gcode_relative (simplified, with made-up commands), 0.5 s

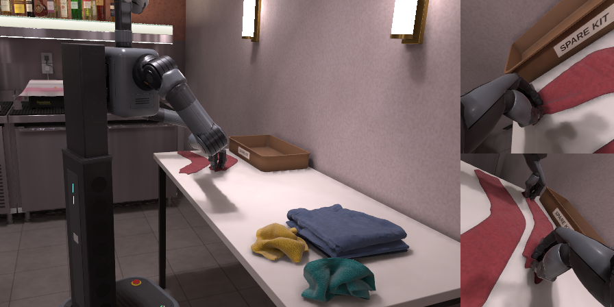R 484 -34 815, 5 3 -100, 91 40 6, 2, tips 18 40 121, 24 57 123, 6 60 123, -13 57 121. L 671 204 816, 2 0 -100, -99 17 -2, 2, tips 18 -40 121, 25 -58 123, 6 -60 123, -14 -58 121. Base. Camera -701 -1486 1367, 64 73 -25, 76 -65 4

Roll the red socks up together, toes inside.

T1 G91 G1 X0.5 Y0.2 Z-0.3 A0.0 B0.0 C0.0 S12.9
T1 M100 (thumb) -1.2 -6.6 1.8
T1 M100 (index) -0.1 4.6 1.7
T1 M100 (middle) 0.0 1.4 0.7
T1 M100 (ring) 0.4 3.4 0.1
T2 G91 G1 X0.0 Y0.7 Z-0.6 A0.0 B0.0 C0.0 S4.6
T2 M100 (thumb) 0.6 -4.0 -0.7
T2 M100 (index) 0.0 0.8 -0.4
T2 M100 (middle) 0.0 1.0 0.2
T2 M100 (ring) 0.2 1.5 -0.5
